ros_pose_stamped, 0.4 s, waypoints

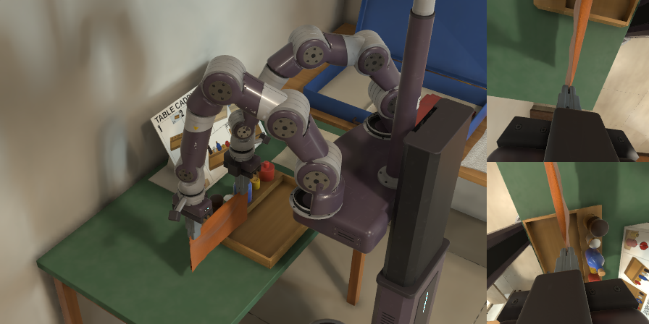R 341 114 989, 0 0 -100, 100 1 0, 2. L 340 331 989, 0 1 -100, -100 0 0, 2. Base. Camera -555 1329 2293, 46 -63 -62, -81 -59 -1
right_pose: {position: {x: 0.3408, y: 0.1136, z: 0.9892}, orientation: {x: -0.704, y: -0.710, z: -0.001, w: 0.002}}
right_gripper: {position: 0.0020}
left_pose: {position: {x: 0.3404, y: 0.3315, z: 0.9887}, orientation: {x: -0.708, y: 0.706, z: 0.005, w: 0.002}}
left_gripper: {position: 0.0020}
base: {forward: 0.0000, left: 0.0000, turn_left: 0.000}

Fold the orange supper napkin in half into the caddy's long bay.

right_pose: {position: {x: 0.3425, y: 0.0175, z: 0.9862}, orientation: {x: -0.704, y: -0.710, z: 0.003, w: -0.002}}
right_gripper: {position: 0.0000}
left_pose: {position: {x: 0.3430, y: 0.2372, z: 0.9863}, orientation: {x: -0.709, y: 0.705, z: 0.002, w: 0.000}}
left_gripper: {position: 0.0000}
